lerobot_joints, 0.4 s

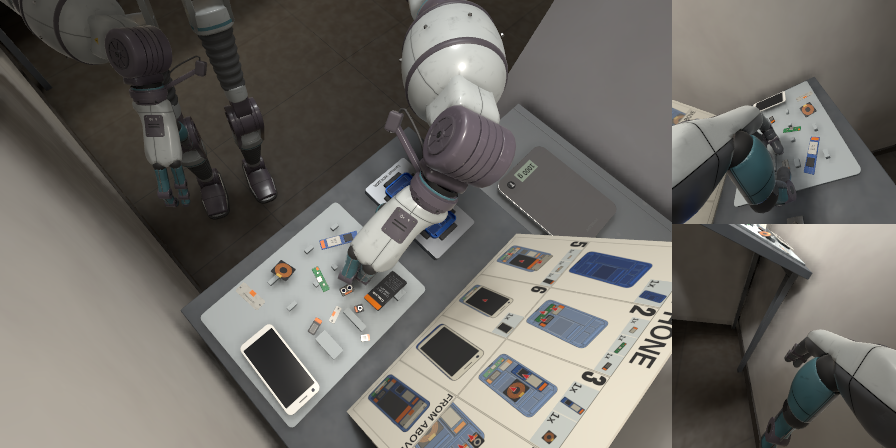R joints -15 15 -32 125 -33 -74 58, 322 -84 713, 0 1 -100, 94 -34 0, 119, tips 21 -14 152, 30 130 154, 6 130 154. L joints 41 33 -29 91 66 -72 -33, 681 175 863, -7 -5 -100, -53 85 0, 12, tips 24 -35 133, 26 -81 135, 8 -54 93. Torso joints 549. Base. Camera 832 25 1482, -33 19 -93, 38 92 5
{"right_j1.pos": -15.0, "right_j2.pos": 15.3, "right_j3.pos": -31.8, "right_j4.pos": 125.4, "right_j5.pos": -32.5, "right_j6.pos": -73.6, "right_j7.pos": 57.9, "right_grip.pos": 100, "right_thumb_x.pos": 21.3, "right_thumb_y.pos": -13.6, "right_thumb_z.pos": 151.9, "right_index_x.pos": 29.9, "right_index_y.pos": 129.6, "right_index_z.pos": 153.6, "right_middle_x.pos": 5.8, "right_middle_y.pos": 130.3, "right_middle_z.pos": 154.5, "left_j1.pos": 40.6, "left_j2.pos": 33.5, "left_j3.pos": -29.5, "left_j4.pos": 91.0, "left_j5.pos": 66.0, "left_j6.pos": -72.4, "left_j7.pos": -32.6, "left_grip.pos": 10, "left_thumb_x.pos": 24.3, "left_thumb_y.pos": -35.1, "left_thumb_z.pos": 133.4, "left_index_x.pos": 25.9, "left_index_y.pos": -80.8, "left_index_z.pos": 135.0, "left_middle_x.pos": 8.3, "left_middle_y.pos": -54.4, "left_middle_z.pos": 92.9, "t1.pos": 548.8, "forward.pos": 0.0, "left.pos": 0.0, "turn_left.pos": 0.0}

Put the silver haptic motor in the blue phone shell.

{"right_j1.pos": -14.9, "right_j2.pos": 15.3, "right_j3.pos": -31.8, "right_j4.pos": 125.4, "right_j5.pos": -32.5, "right_j6.pos": -73.6, "right_j7.pos": 57.9, "right_grip.pos": 100, "right_thumb_x.pos": 21.2, "right_thumb_y.pos": -13.5, "right_thumb_z.pos": 151.9, "right_index_x.pos": 30.0, "right_index_y.pos": 129.5, "right_index_z.pos": 153.6, "right_middle_x.pos": 5.7, "right_middle_y.pos": 130.2, "right_middle_z.pos": 154.5, "left_j1.pos": 40.1, "left_j2.pos": 32.9, "left_j3.pos": -29.8, "left_j4.pos": 89.3, "left_j5.pos": 66.0, "left_j6.pos": -71.3, "left_j7.pos": -33.7, "left_grip.pos": 10, "left_thumb_x.pos": 24.3, "left_thumb_y.pos": -35.2, "left_thumb_z.pos": 133.9, "left_index_x.pos": 25.7, "left_index_y.pos": -80.9, "left_index_z.pos": 135.1, "left_middle_x.pos": 8.2, "left_middle_y.pos": -54.5, "left_middle_z.pos": 93.1, "t1.pos": 548.9, "forward.pos": 0.0, "left.pos": 0.0, "turn_left.pos": 0.0}
